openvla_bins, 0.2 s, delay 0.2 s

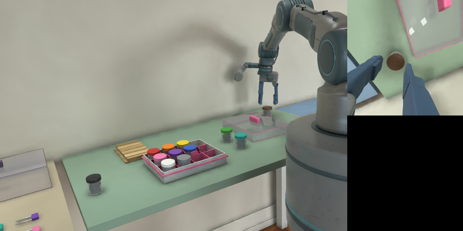R 430 -68 1523, -2 95 31, -97 -9 23, 53. Base. Camera 482, -10 -95 -28

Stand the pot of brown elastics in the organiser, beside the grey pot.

128 128 128 128 128 128 150 128 128 128
